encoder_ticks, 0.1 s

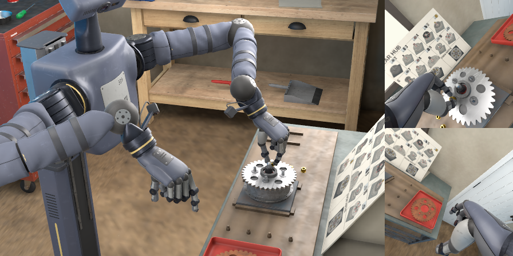R joints 120 81 -101 127 78 -76 48, 460 -323 1102, 0 0 -100, 100 0 0, 56, tips 15 -1 125, 15 95 126, 6 44 74, -10 40 65, -22 39 59. L joints 96 42 -103 114 55 -65 73, 543 118 971, 0 0 -100, -99 16 0, 2, tips 18 -35 124, 16 -59 126, 6 -45 63, -10 -42 57, -22 -42 51. Torso joints 696. Base. Camera 939 -1207 1826, -38 79 -48, 91 42 -4
3409,2966,900,3493,2931,1182,2594,56,15,-1,125,15,95,126,6,44,74,-10,40,65,-22,39,59,3146,2530,873,3350,2673,1306,2881,2,18,-35,124,16,-59,126,6,-45,63,-10,-42,57,-22,-42,51,696,0,0,2048

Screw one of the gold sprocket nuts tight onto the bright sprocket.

3406,2966,897,3493,2928,1185,2595,56,15,-1,125,15,96,126,6,44,73,-10,40,66,-21,38,59,3148,2521,871,3348,2669,1284,2918,5,18,-32,124,16,-61,126,6,-44,63,-9,-42,56,-22,-42,52,698,0,0,2048
